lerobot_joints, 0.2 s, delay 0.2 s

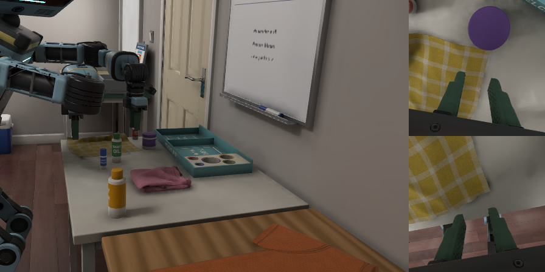R joints 107 28 -90 131 80 -91 97, 325 -72 863, -2 2 -100, 11 -99 -3, 32. L joints 119 5 -99 74 -87 84 -93, 543 -11 879, 0 3 -100, 33 -94 -3, 32. Torso joints 392. Base. Camera 390 -1451 1248, 28 92 -26, 96 -27 7
{"right_j1.pos": 106.5, "right_j2.pos": 28.2, "right_j3.pos": -89.8, "right_j4.pos": 131.2, "right_j5.pos": 79.7, "right_j6.pos": -91.1, "right_j7.pos": 96.5, "right_grip.pos": 29, "left_j1.pos": 119.4, "left_j2.pos": 5.5, "left_j3.pos": -98.7, "left_j4.pos": 73.6, "left_j5.pos": -86.6, "left_j6.pos": 83.6, "left_j7.pos": -92.9, "left_grip.pos": 29, "t1.pos": 392.1, "forward.pos": 0.0, "left.pos": 0.0, "turn_left.pos": 0.0}

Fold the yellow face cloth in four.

{"right_j1.pos": 106.3, "right_j2.pos": 29.4, "right_j3.pos": -90.0, "right_j4.pos": 131.6, "right_j5.pos": 79.4, "right_j6.pos": -91.0, "right_j7.pos": 95.9, "right_grip.pos": 29, "left_j1.pos": 118.9, "left_j2.pos": 4.6, "left_j3.pos": -98.7, "left_j4.pos": 72.1, "left_j5.pos": -86.5, "left_j6.pos": 83.7, "left_j7.pos": -95.2, "left_grip.pos": 29, "t1.pos": 392.2, "forward.pos": 0.0, "left.pos": 0.1, "turn_left.pos": 0.0}
